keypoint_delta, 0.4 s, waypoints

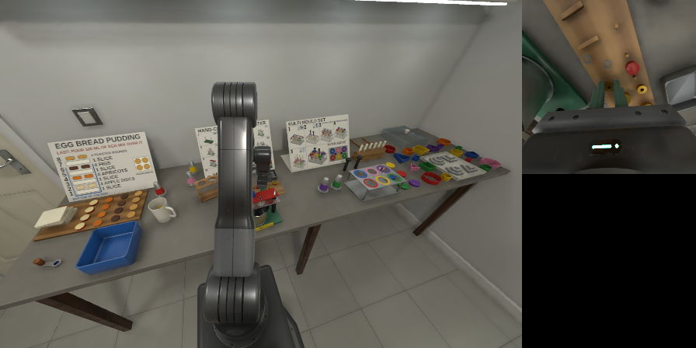R 8 655 638, -1 100 0, 8 0 100, 16. Base. Camera 685, 0 65 76, 100 0 0

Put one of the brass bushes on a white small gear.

R498388469501501516498501485 B500500500
